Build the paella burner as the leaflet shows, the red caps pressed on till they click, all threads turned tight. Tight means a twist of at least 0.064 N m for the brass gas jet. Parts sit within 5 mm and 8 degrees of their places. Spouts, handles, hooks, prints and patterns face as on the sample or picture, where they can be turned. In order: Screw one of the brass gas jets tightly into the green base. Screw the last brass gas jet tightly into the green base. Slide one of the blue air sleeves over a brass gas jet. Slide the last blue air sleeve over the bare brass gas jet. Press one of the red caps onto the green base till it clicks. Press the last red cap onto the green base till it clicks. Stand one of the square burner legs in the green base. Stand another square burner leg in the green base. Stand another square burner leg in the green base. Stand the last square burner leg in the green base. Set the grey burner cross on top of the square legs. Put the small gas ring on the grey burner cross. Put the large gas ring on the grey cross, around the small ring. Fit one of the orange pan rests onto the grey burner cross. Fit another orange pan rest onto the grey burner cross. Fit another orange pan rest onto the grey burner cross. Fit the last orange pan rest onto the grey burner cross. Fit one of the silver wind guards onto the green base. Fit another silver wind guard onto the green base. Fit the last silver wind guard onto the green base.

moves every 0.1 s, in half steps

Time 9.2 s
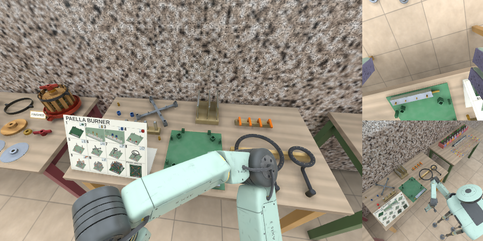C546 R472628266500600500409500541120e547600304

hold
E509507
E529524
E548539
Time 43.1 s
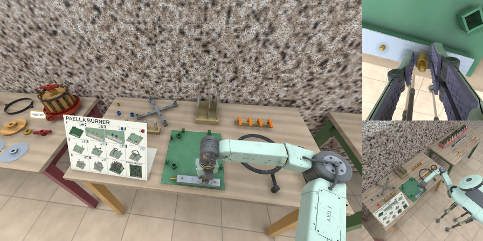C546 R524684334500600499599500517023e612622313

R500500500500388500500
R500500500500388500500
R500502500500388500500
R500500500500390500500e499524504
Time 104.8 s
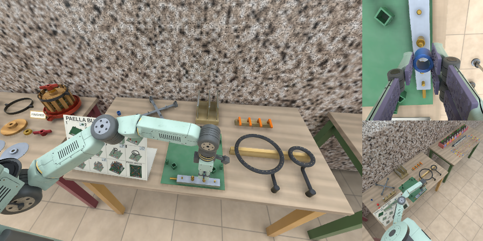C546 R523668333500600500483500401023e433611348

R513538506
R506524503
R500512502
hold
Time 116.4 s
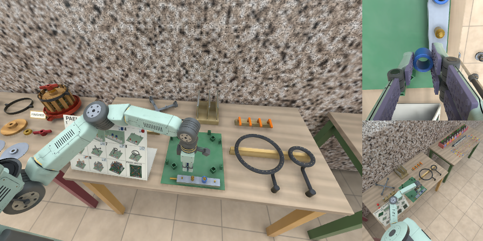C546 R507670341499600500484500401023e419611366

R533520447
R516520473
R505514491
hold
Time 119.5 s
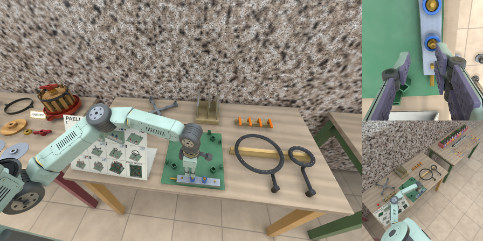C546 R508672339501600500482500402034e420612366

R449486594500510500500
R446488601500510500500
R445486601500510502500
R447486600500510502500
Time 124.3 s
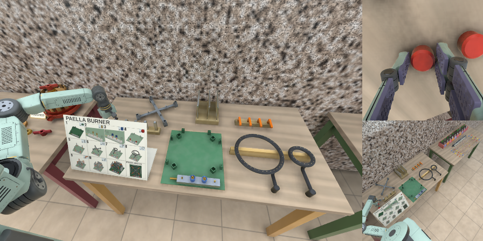C546 R387691429500600500437500422032e314614378

R500502500500500500464
hold
hold
R500500500
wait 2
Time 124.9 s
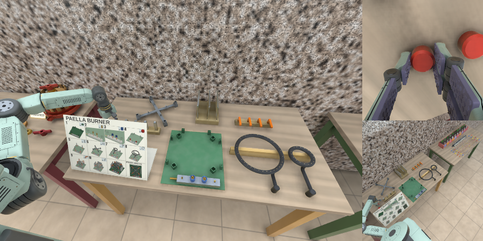C546 R387691429500600500437500422030e314614378

R500486500
R502468500
R508442499500498500500
R518422499500496500500e510480499
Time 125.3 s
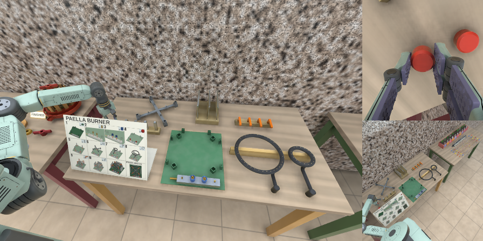C546 R388682429500600500438500422030e314611377

R540414498500494500500e524490511
R562420497500492500500e545482518
R582430494500490500500e564476523
R594440493500490500500e571498532
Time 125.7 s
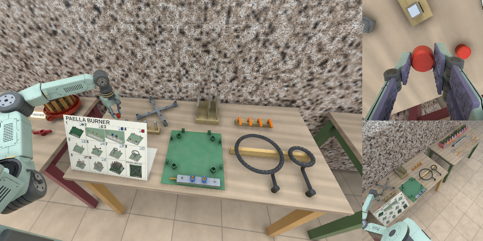C546 R402665428500600500443500418030e323607380

R595452489500490500500e573504532
R597458484500490500500
R598464476500492500500
R598470466500492500500
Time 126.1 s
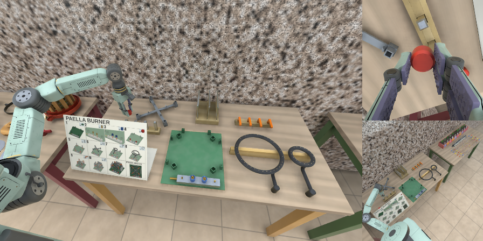C546 R420658425500600500448499415030e339606386

R599480458500490500500
R596488452502490500500
R593494446502490498500
R591498441500490498500
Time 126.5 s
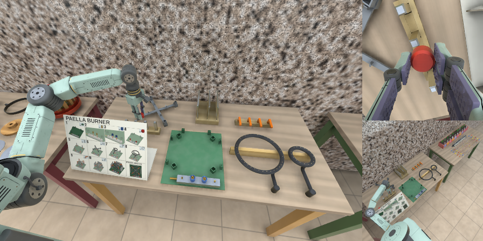C546 R441654415500600500454500411030e355603387

R590502437500490498500e571510504
R590502435500492500500e573520504
R586502433500492500500e572514498
R585504429500490500500
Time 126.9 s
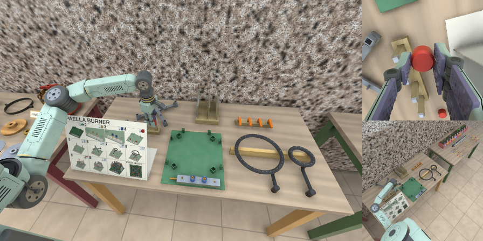C546 R462655399499600500461500408030e371606387

R581504430500490498500
R579504428500492498500
R578506422500492498500
R576508423500490500500
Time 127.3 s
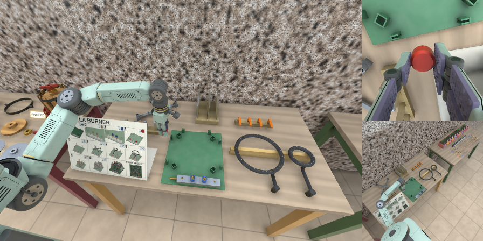C546 R477656385500600500467500406030e387605383

R574508423500490500500
R578506420500490498500
R576506423500492498500
R574506423500492500500
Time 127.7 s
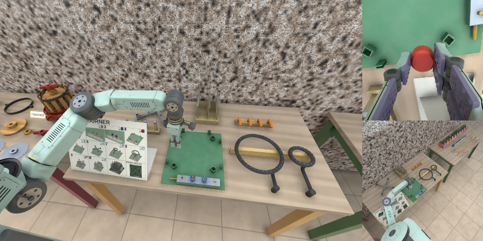C546 R495657366500600500474499403030e404606376

R576508423500490500500
R576508421502490498500
R571506427502492498500
R564504436500494498500
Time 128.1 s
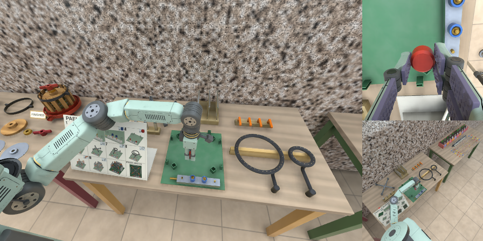C546 R510659351499600500480500402030e420608364

R548504453500494498500
R530502470
R512500488
R503500495
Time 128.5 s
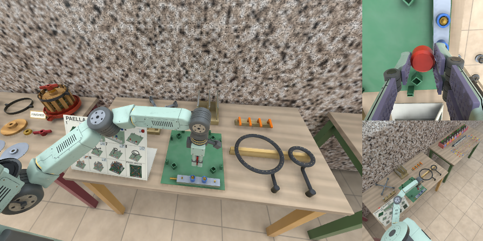C546 R516659345500600500483500402030e427610357

hold
hold
hold
B498495500
B493486500
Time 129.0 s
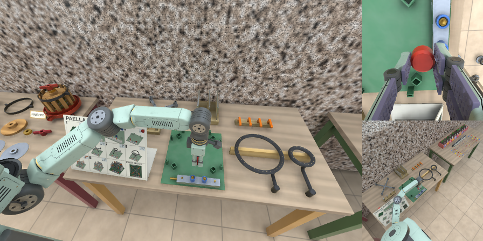C546 R517659344501600500483500402030e427610357

B488476500
B485470500
B483466500
B484466501
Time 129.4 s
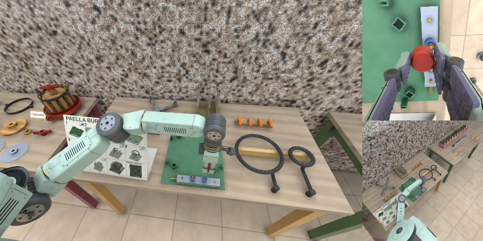C546 R529659336500600500483500402030e438610349

B485470501
B489477500
B493487500
hold
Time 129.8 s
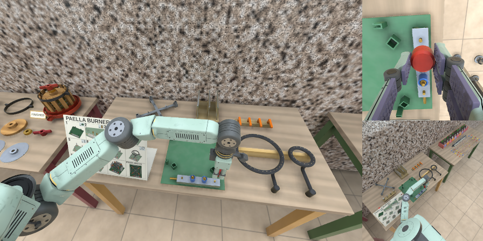C546 R537659331500600500483500402030e447610343

hold
hold
hold
hold
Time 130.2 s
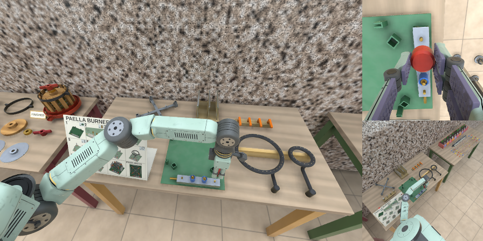C546 R536659331500600500483500402030e447610343

hold
hold
R500518500
R500538502
R501564504500498500500
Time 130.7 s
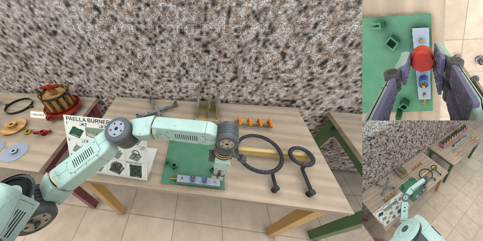C546 R536663331500600500483500401030e447612344

R501574504
R500566502
R500544502
R500518502500498500500
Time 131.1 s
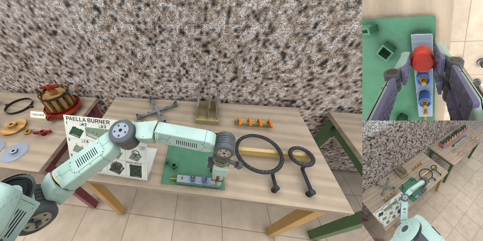C546 R536676332500600500484500401030e447617347

hold
hold
hold
R500512498
R500524498
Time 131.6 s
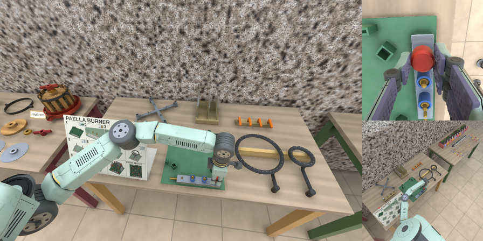C546 R536677332500600500484500401030e447618347

R500532500
R502528502
R500528500
R500522500
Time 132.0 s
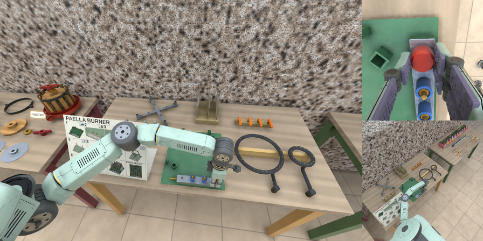C546 R536683332500600500484500401030e447620347

R500520500
R500520500498500502500
hold
hold
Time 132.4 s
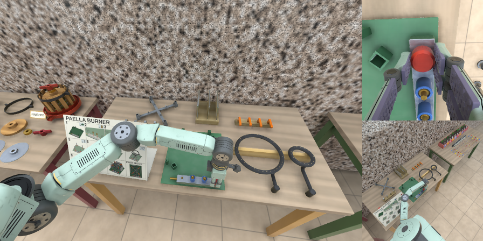C546 R536683332501600500485500401030e447621347

R500514500
R500508500
R500502500
R500496500
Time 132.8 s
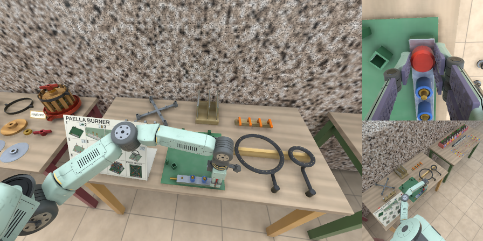C546 R536683332500600499484499401030e447621347

hold
R500496498
hold
hold
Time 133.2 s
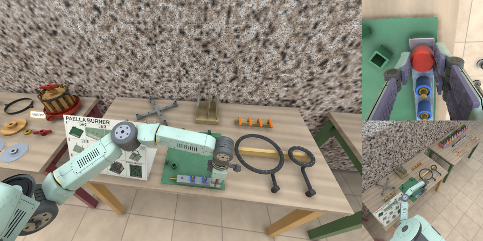C546 R536682332500600500484500401030e447620347

R500494500
R500488500
R500486500
R500488500502500500500
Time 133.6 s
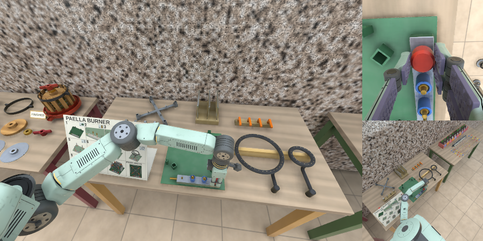C546 R536680332500600499484499401030e447620347

R500492500
hold
hold
hold
R500508500
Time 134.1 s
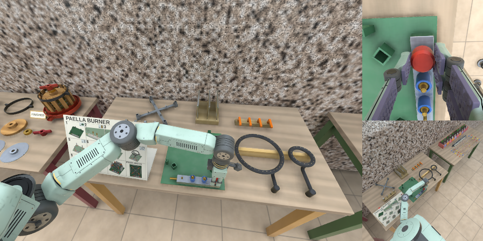C546 R536680332500600500484500401030e447619347

R500514500
R500518502
R500516500500500500510
R500510500500500500508
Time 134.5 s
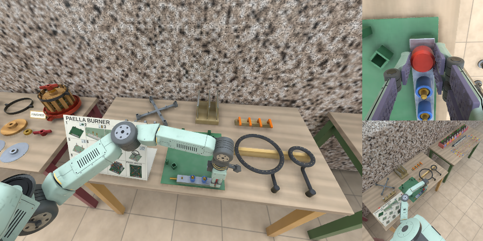C546 R536683332500600500484500401031e447620347

hold
hold
R500498500
R500488500
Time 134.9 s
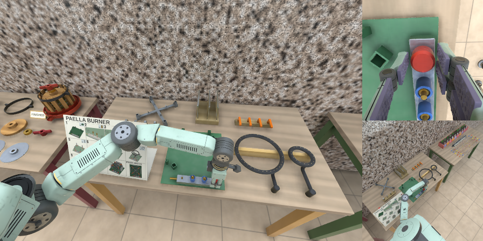C546 R536683332500600500484500401038e447620347

R500476500
R500472500
R500476500
R500486500
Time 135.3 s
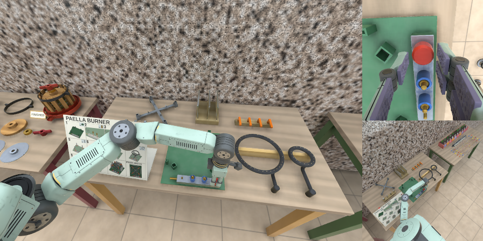C546 R536678332500600500484500401038e447618347

hold
hold
R500500500500500500462
hold
hold
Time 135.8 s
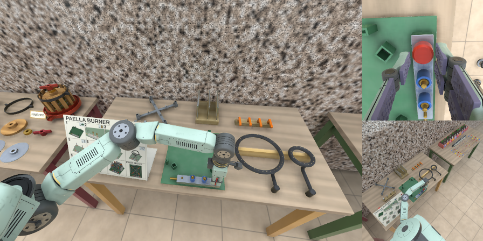C546 R536677332500600500484500401034e447618347

hold
hold
hold
hold
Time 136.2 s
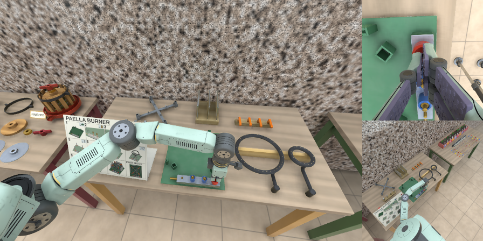C546 R536677332500600500484500401000e447618347

hold
R500502500
R500510500
R500520500
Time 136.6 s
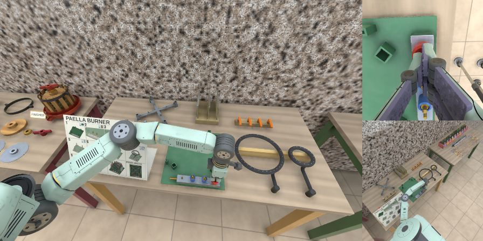C546 R536679332500600500484500401000e447618347

R500526500
R500528500
R500536500
R500544500
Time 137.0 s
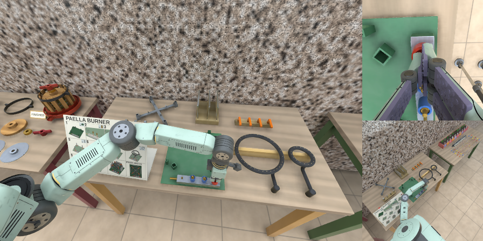C546 R536680332501600501485501401000e447619347

R502544500
hold
hold
R502530500498502502500
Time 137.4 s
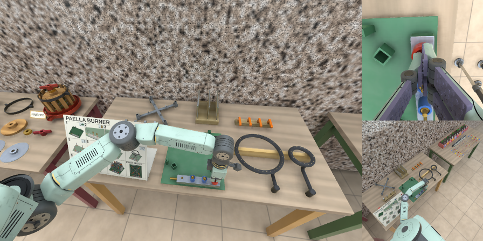C546 R536680332501600500484500401000e447620347

R502516500
R502504500
R502494500500500502500
R502492498
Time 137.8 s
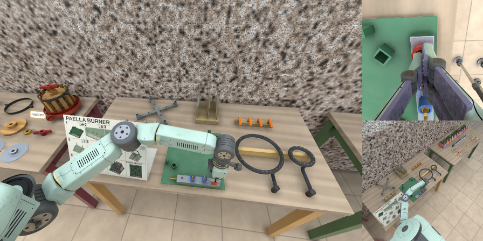C546 R537679332499600500484500401000e448619346

hold
hold
hold
R496490517500500500540
